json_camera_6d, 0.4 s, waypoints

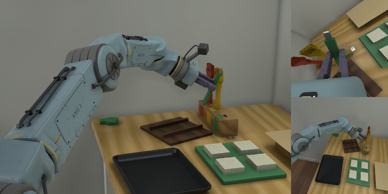R 183 -31 1341, 87 46 19, -7 49 -87, 18. Camera 528, -1 -95 -31
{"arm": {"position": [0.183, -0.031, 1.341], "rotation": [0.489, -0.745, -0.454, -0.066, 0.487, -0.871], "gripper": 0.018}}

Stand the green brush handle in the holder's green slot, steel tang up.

{"arm": {"position": [0.219, -0.024, 1.349], "rotation": [0.186, -0.937, -0.295, 0.186, 0.328, -0.926], "gripper": 0.000}}
